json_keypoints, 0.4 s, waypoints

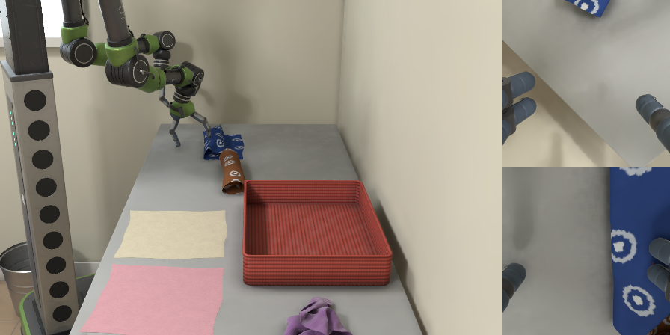R 427 17 843, 28 -12 -95, 87 -38 31, 100, tips 0 -59 145, 12 58 147, -12 58 147. L 469 236 925, 47 -24 -85, -88 -7 -47, 82, tips 0 50 146, 12 -49 147, -12 -49 147. Base. Camera -360 -2001 1587, 42 83 -37, 89 -45 0
{"right": {"points": [392.8, 31.9, 957.1, 374.7, 39.9, 824.5, 479.2, -5.6, 861.6], "thumb": [0.0, -58.9, 145.2], "index": [11.5, 57.9, 146.7], "middle": [-11.5, 58.1, 146.5]}, "left": {"points": [412.7, 264.9, 1026.9, 424.2, 232.7, 901.2, 513.8, 239.9, 948.6], "thumb": [0.0, 50.0, 145.7], "index": [11.5, -48.7, 146.8], "middle": [-11.5, -48.8, 146.7]}, "base": [0.0, 0.0, 0.000]}

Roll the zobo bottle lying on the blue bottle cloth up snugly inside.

{"right": {"points": [418.1, 20.7, 962.4, 400.1, 28.8, 829.8, 504.2, -16.5, 866.6], "thumb": [0.0, -59.0, 145.1], "index": [11.5, 57.3, 146.4], "middle": [-11.5, 57.9, 146.3]}, "left": {"points": [412.5, 264.8, 1027.1, 424.0, 232.6, 901.3, 513.7, 239.8, 948.8], "thumb": [0.0, 50.2, 145.7], "index": [11.5, -49.1, 146.8], "middle": [-11.5, -48.9, 146.6]}, "base": [-0.1, -0.1, 0.000]}
